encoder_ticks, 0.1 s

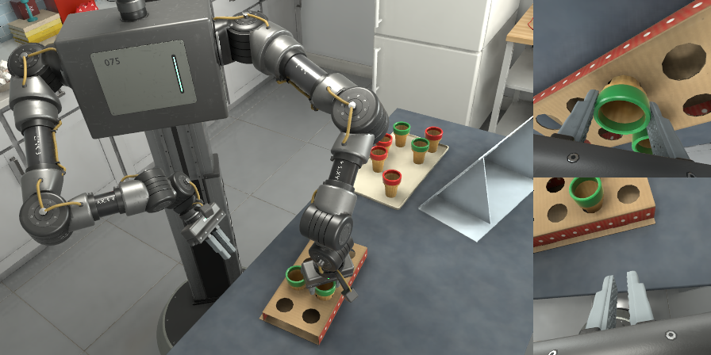R joints 59 1 -103 110 -48 -62 -62, 355 120 973, 38 49 -79, 79 -61 0, 13. L joints 81 34 -120 77 -65 14 141, 479 343 932, -29 -4 -96, 14 -99 0, 53. Torso joints 924. Base. Camera 1224 216 1905, -77 3 -63, 12 99 -11
2719,2065,872,3303,1504,1345,1342,13,2971,2437,683,2920,1311,2206,3653,53,924,0,0,2048

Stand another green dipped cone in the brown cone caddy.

2719,2065,872,3303,1504,1346,1342,13,2964,2436,683,2915,1317,2203,3650,53,924,0,0,2048
